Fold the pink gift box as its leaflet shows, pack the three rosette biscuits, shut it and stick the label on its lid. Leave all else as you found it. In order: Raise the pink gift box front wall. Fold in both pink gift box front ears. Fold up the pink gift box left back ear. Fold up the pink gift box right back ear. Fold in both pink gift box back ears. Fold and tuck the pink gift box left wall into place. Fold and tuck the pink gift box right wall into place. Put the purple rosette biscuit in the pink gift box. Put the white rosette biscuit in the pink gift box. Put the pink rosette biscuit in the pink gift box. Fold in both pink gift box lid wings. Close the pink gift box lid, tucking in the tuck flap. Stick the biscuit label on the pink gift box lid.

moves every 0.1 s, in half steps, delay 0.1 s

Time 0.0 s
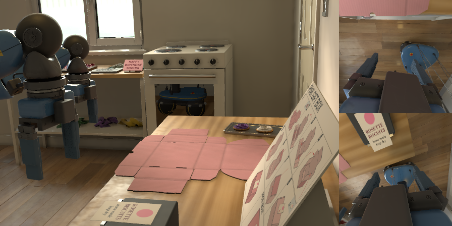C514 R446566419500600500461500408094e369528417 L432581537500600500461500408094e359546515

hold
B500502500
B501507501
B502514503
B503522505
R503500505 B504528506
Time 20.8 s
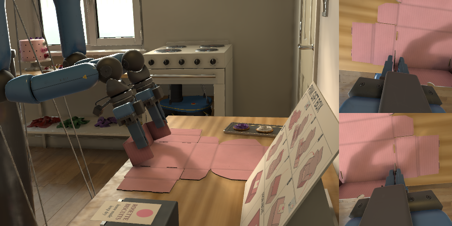C514 R477592518536593492478500402022e377546528 L490593573537593492478500402033e408546631

R499500496502508500512 L501498506496492501500
R494476501 L495480503
R487438507500500502488 L485454505500500500491
R510440508501498506500 L496448509501500504500
R555472507500496510490 L519458514504502507481
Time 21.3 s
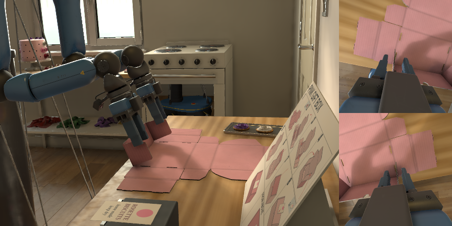C514 R476584518535593492472503404030e379546528 L488586575537593492484497401042e408546631

R587498504501496514500 L546476517504504511500
R595510504503494514490 L563496515505506513472
R593516505503494514500 L568506514505506513500
R589520504501496514497 L565508515505504513493
R576534500501496512500 L561512516504504511500
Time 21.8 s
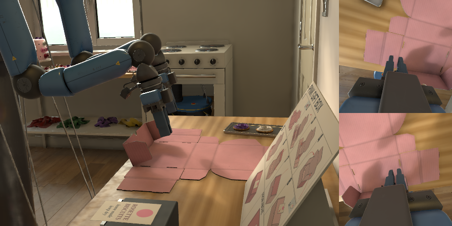C514 R500586520523597495476501403004e410541526 L503583579525597494480499402009e423544623

R563556497502498510495 L559520516504504507500
R552572493504500507500 L558528514503502505500
R547578492502500508500 L556534513501500506500
R533566493 L554538513501500504500
R514542497 L554540513501500504492
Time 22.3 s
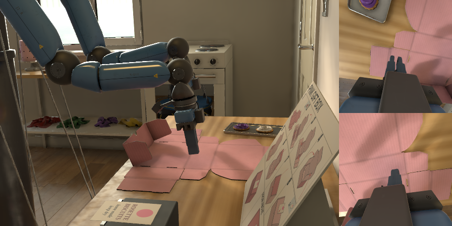C514 R516603519513599497478500403000e430532525 L519590583517598496478500402009e438539619

R500528500 L553538511501500504500
R496524501 L552538512501500504500
R496524499502500500500 L537528509
L517512504
R496524499500500502500 L506506501
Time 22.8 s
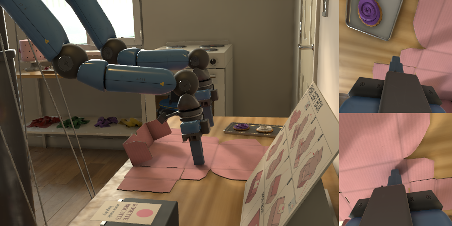C514 R517607518514599497478500403000e431530524 L531600587514599497478500402000e449533616

hold
hold
hold
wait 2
L505502497
L507504496
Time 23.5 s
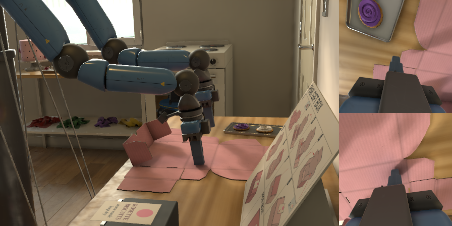C514 R517607518513599497478500403000e432530525 L531600587515599497478500402000e449534616

hold
hold
L505522497500500502500
L505542495501500504500
L505540495
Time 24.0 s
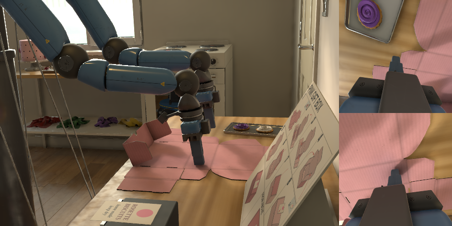C514 R517607518513599497478500403000e432530525 L532603586514599497478500402000e451532615

L503526495
L501512485
L497502478
L498488480
L501470484
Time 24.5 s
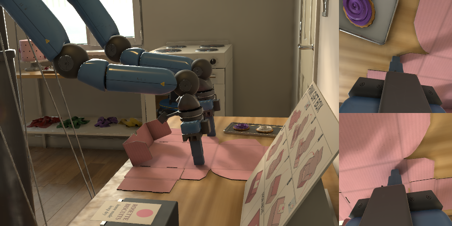C514 R517607518513599497478500403000e432530525 L531607584513599498478501402000e452531614

R496524501 L497462478
L498466480
L504490499
L509516521
L509538521
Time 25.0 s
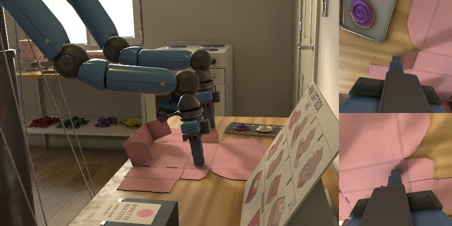C514 R517607518514599497478500403000e432531525 L531600583513599498478501402000e451532615

L504548507500500500500
L500532490
L499508478
L499488478
L497472478
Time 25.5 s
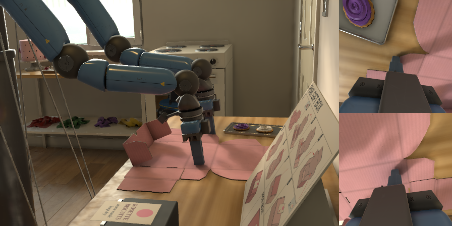C514 R517607518513599497478500403000e432530525 L531607583513599498478501402000e452531614

L497466474
L495468468
L493474457
L491480447
L489490439
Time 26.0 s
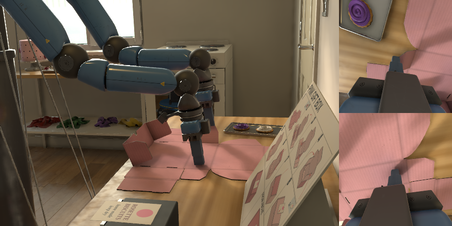C514 R517607518514599496478499403000e432530525 L530596578514599498478501402000e451531611

L489498439
L491502440
L490514443
L492528451
L493538459
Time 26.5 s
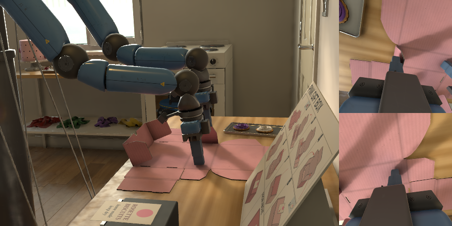C514 R517607518514599497478500403000e432531524 L526597561514599498478501403000e452528603

L496540470
L498536482
L502522491
hold
hold
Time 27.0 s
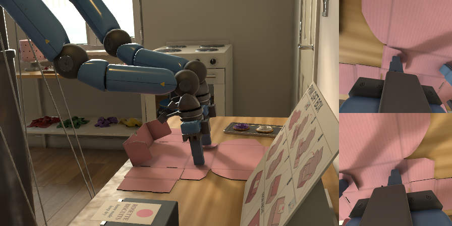C514 R517607518513599497478500403000e432530525 L525605556513599498478501402000e454525600

L504470499
L504436501
L503424503
R496518499 L503436503
R494490491 L504496501
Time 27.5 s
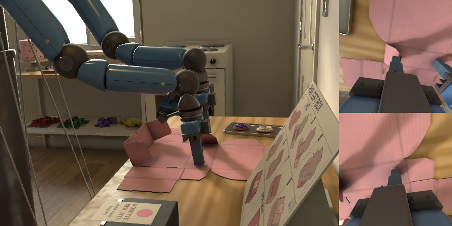C514 R517607518513599497478500403000e432531525 L525591556514599497478500403000e451528602

R491458479 L504558501
R490452453 L500576502
R483468428 L498564500
R478484417 L498544500
R478492415 L498528500
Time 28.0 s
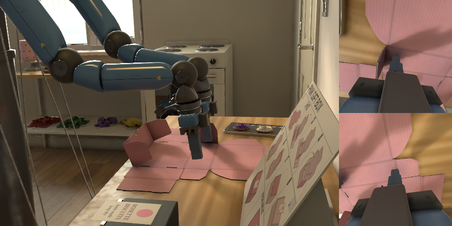C514 R514598506513599497478500403000e427533519 L526605556513599498478500402000e454525600

R480504416 L500522500
R484516426 L500524500
R492516455 L500526500
hold
hold
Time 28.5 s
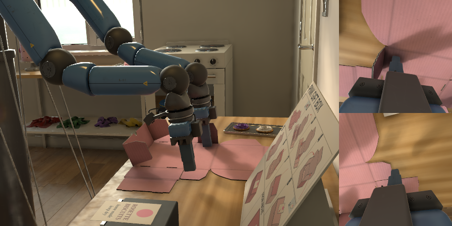C514 R509599489514599497478501402000e426533514 L526607556513599498478501402000e456524600

R506504499
R504506499
R506526499
R508546500
R510542500
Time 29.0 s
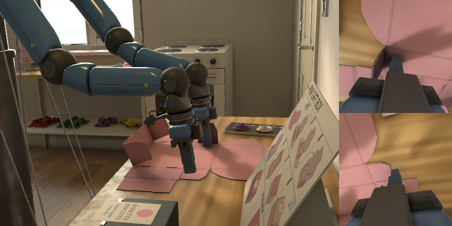C514 R509603489514599497478500403000e427532513 L526607556513599498478501402000e456524600

R509530502
R508516510
R508504519
R508490519
R507474513500500502500
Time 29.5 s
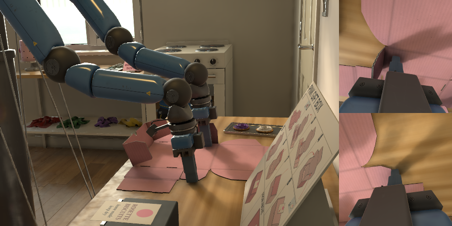C514 R510607491514599496477499403000e428532514 L526607556513599498478501402000e456524599

R508464519
R508468519
R504492499
R499520478
R499540476
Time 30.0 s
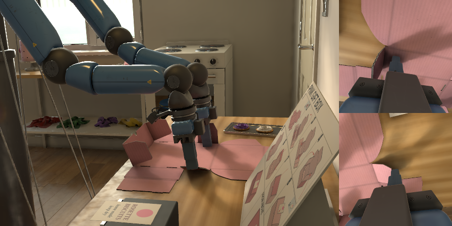C514 R510600492513599496478499403000e427532514 L526607556513599498478501402000e456524599

R502548489
R506534507
R510510520
R509490521
R508474519
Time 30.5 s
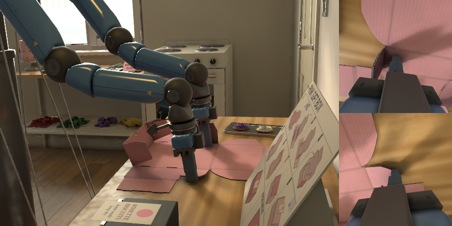C514 R510607491513599496477499403000e428532515 L526607556513599498478501402000e456524599

R509468525
R511470530
R513478540
R515484550
R518494557
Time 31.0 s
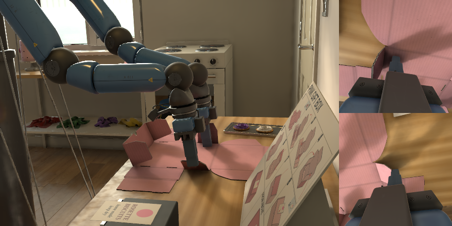C514 R512596497513599495478498403000e427532518 L526607556513599498478501403000e456524599

R518500557
R520502555
R518514554
R516530548
R515540540
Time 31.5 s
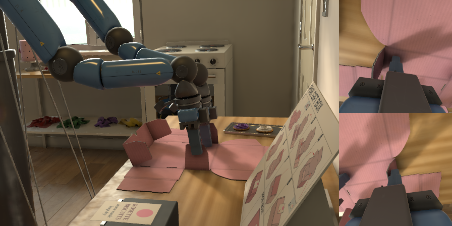C514 R515597514513599496478499403000e430532523 L526607556513599498478501402000e456524600

R512542526
R507536515
R505522505
R504510501
hold
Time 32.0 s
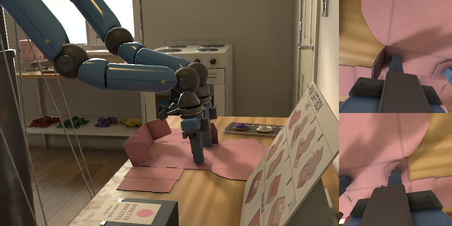C514 R517605519513599496478499403000e432530525 L526607556513599498478501402000e456524600

hold
R503480495 L501492504
R503452493500500500510 L500458508498500500510
R502440491500500500508 L498428509500500500509
R500438492500500502524 L486420509500500502520
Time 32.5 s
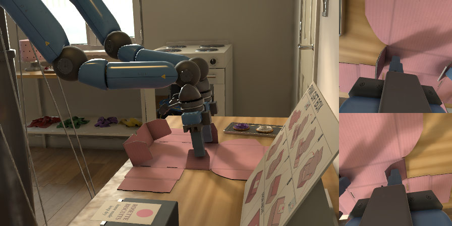C514 R518597517513599497478500403000e430532524 L526599557512599498478500402000e452528602

R499440488501500506500 L477420509
R502450481502500510539 L480428512501500504532
R499472467503500516500 L490450529504500511500
R495492458504500520500 L501472545506500517500
R496502470503500514500 L505488532503500512500
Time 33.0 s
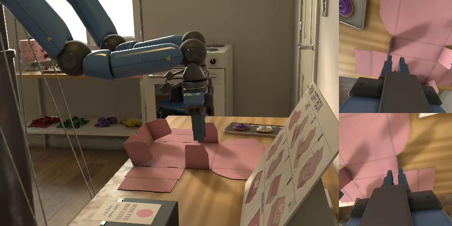C514 R517586511502600499478500403032e437527521 L522582564505600499478501402036e451529606

L501496512
hold
hold
R498498500
hold
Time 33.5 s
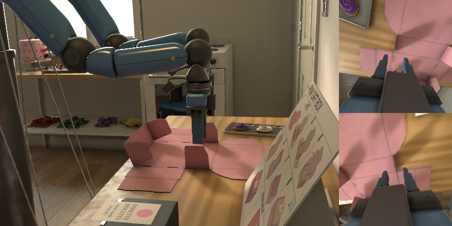C514 R516586509500600500478499402042e438526520 L522582566503600500478500402042e452529606

hold
hold
hold
hold
L495498503
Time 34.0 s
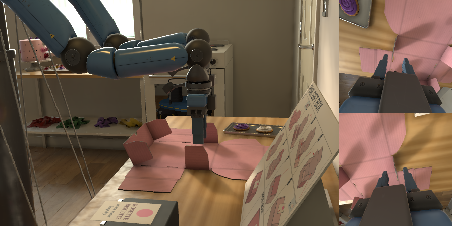C514 R517586509500600499478499402042e438526520 L522582566503600500478500402042e452529606

hold
hold
R500504500500500502494
R498520502503500503500
R498534502503500503500
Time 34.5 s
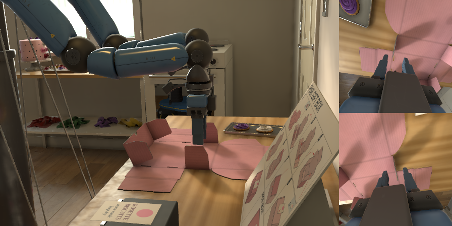C514 R517588510498600500478500402042e438525520 L522582566503600500478500402042e451530606

R499540504501500506500
R499538504501500506500
R498524502501500504494
hold
hold
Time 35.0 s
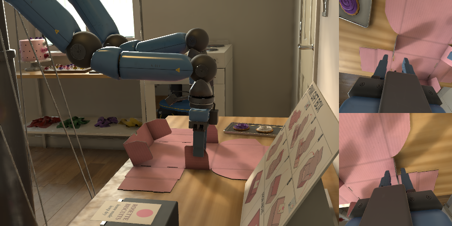C514 R516596510494600501478500403030e442522520 L522582566503600500478500402042e451530606

R498500500500500498494
hold
R500500500500500500494
hold
R500498500500500500494
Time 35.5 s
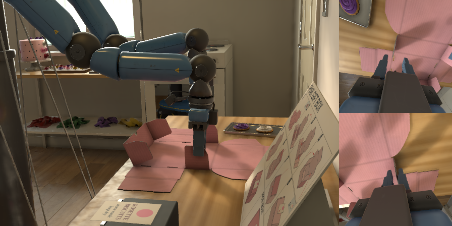C514 R516596510495600501478500403018e442523520 L522582566503600500478500402042e451530606

hold
R498500500500500500496
hold
R500500500500500500497
hold
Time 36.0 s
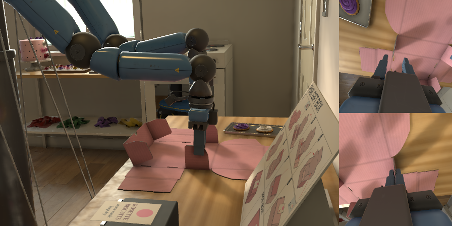C514 R516596510495600501478500402002e441523520 L522582566503600500478500402042e451530606

R500498500500500498500
R494496501497500484500 L498502500501500504500
R488490503494500471497 L495504503502500508500
R480490504492500465500 L493504504502500508500
R481490506492500465500 L492504502502500508500
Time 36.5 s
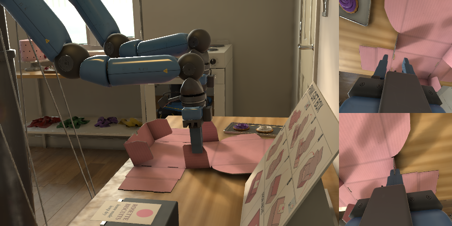C514 R514594511513599498478500402002e427533522 L521583567499600501478500402042e453529606

R481492506491500465504 L494508501502500508500
R482492504490500463500 L495512503502500508495
R482494504492500463500 L495518503502500508500
R483496506492500463500 L497522503501500506494
R480498504492500461500 L496524501500500502496
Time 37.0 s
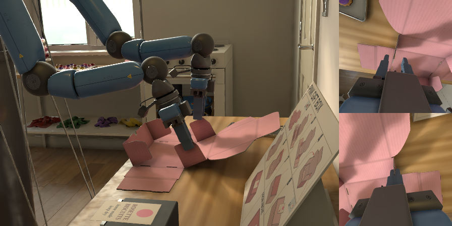C514 R509592512544589490478500403002e404543525 L519587567491600502478500402036e455527605

R480498504492500461500 L496524501500500500494
R480500504490500463500 L496524501500500500495
R481500506491500467500 L498522500
R489502504495498478500 L500512500
R496502501
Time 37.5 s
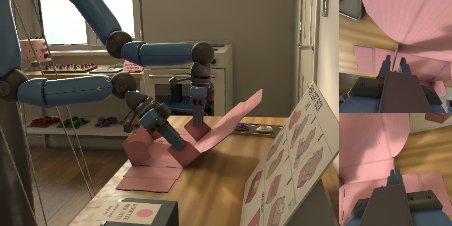C514 R504591513568572485478500402002e385546527 L519593567491600502478500402028e455527605

R500502500
L500500500500500500494
hold
L500500500500500500494
hold
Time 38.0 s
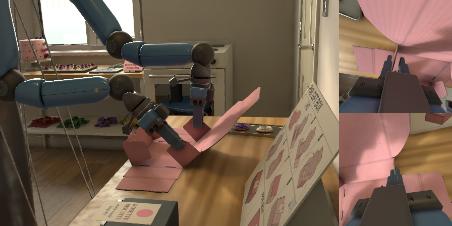C514 R504591513568572485478501402002e385546527 L519593567491600502478500402016e455527605

L500500500500500500494
hold
L500500500500500500497
hold
L500500500500500500497
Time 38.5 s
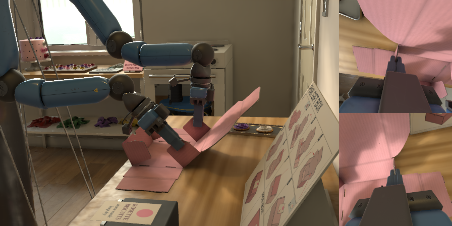C514 R504591513568572485478501402002e385546527 L519593567491600502478500402005e455527605

hold
hold
hold
R500502500500500498524
hold
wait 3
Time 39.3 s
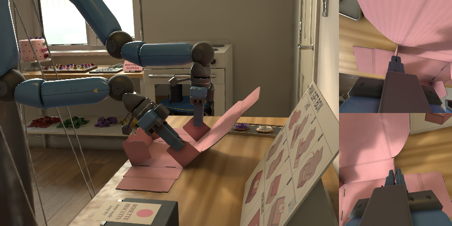C514 R504592513569571485478501402023e384546527 L519592567491600502478500402002e455527605

hold
R500498500500500500526
hold
hold
hold
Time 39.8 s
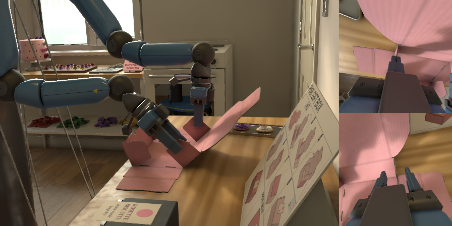C514 R504592513569571485478501402052e384546527 L519592567491600502478500402002e455527605

R488502503500500502500
R468508505502500510500
R455512508503500514503 L496502501498500492500
R451512508503500514500 L490504502496500480500
R449512509503500516504 L486504503494500473500
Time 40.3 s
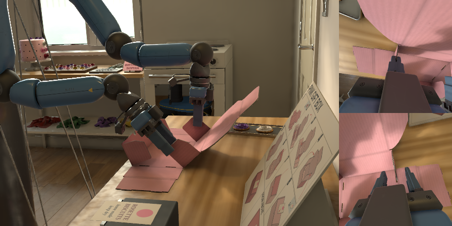C514 R496594514562577487478501402052e379546528 L518592567497600501478500402002e451530607

R448512507503500516500 L484506503492500471500
R462510506503500512500 L484508503492500473500
R484506503 L484510503494500473500
L486512503494500473500
L486512503494500473500
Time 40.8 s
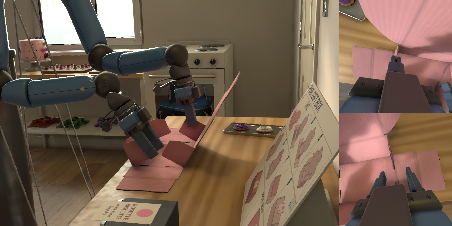C514 R487596516556582488478500402056e375545528 L514592568524597495478500402002e433540615

L486514503494500473500
L486516503493500475500
L486518503493502475500
L487520505495502475500
L489522504495500475500
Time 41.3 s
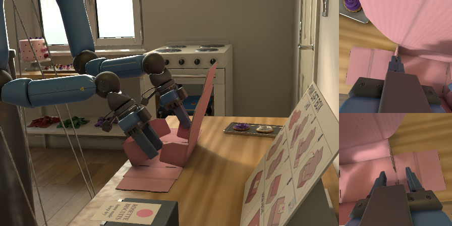C514 R487596516556582488478500402056e375545528 L511594569550586489478500402002e418544624

L489522504495500477500
L490520502496500482500
hold
hold
hold
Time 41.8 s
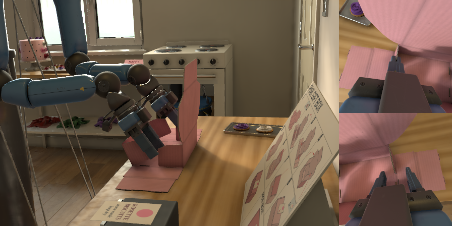C514 R488596516556582488478500402056e375545528 L509595569562577486478500402002e411545629

hold
hold
R503502497
hold
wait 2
R500514502500502500497
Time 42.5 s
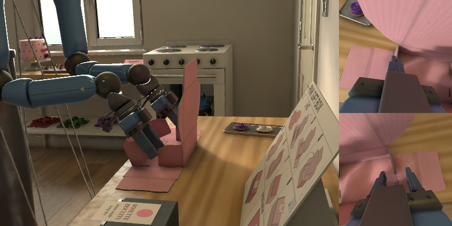C514 R488596515556582488478500402056e376545528 L508595569562577486478500402002e411545628

R499528504500502500494
R499532504
R500528502498502502483
R509524502499502506500
R517520503503500512488
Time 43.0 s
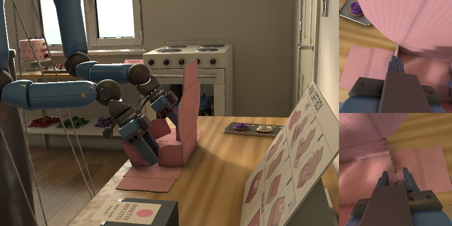C514 R488602516555582486477500403037e377545528 L508595569562577486478500402002e411545628

R518526500505500513500
R516526499504500509494
R508528498501500506500
R500530500500500502481
R496528501
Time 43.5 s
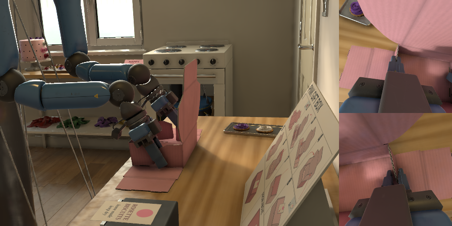C514 R492605516547587489477500403013e386545527 L508595570562577486478500402002e411545628

hold
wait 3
L502512500500500502517
R496528501 L502512500500500502535
R498528500
R500528500 L498506502
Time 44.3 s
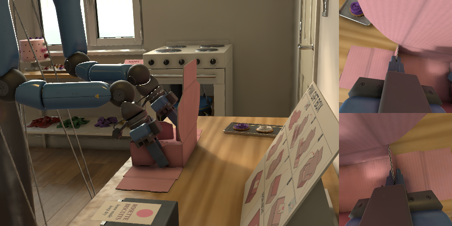C514 R492605516548587489477500403007e386545527 L508596570562577486478500402003e411545628

L475476509501500504500
L457440519501500506526
L465442548504502518500
L486460579509502531507
L506480595510502539500
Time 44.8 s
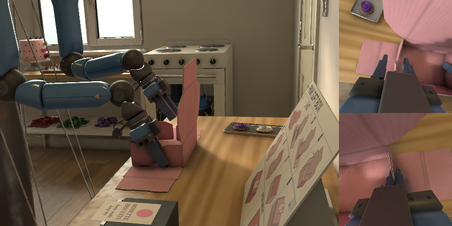C514 R492605516548587489477500403007e386546527 L500584581551585488477500403051e406546633

L519496600511502543500
L529512598511500543500
L535524597511500543500
L538532594511500541500
L538540590510500537500
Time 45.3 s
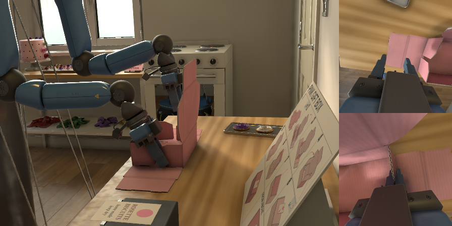C514 R492605516548587489477500403007e385546527 L507589610511599497476499403051e422544628

L530558575508500527500
L522570557506500517500
L513548530
L506516509
L504504499
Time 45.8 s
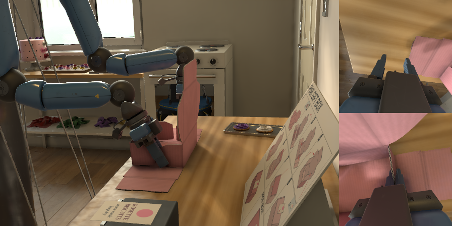C514 R492605516548587489477500403007e385546527 L511600621500600500476500403051e432542630

hold
L505506497
L505524495500498502500
L505542493
L505540493
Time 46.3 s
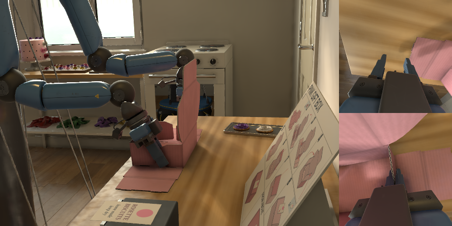C514 R492605516548587489477500403006e386546527 L511605620499600500477500403051e433542629

L503528493
L501516485
L500504480
L498488480
L499470486
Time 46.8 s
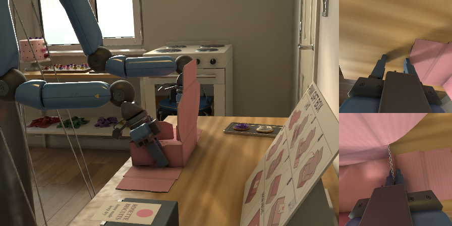C514 R492605516548587489477500403006e386546527 L511606618500600501477501403049e432542629

L498462480500500502503
L497464476
L496468470
L496478472
L505512503
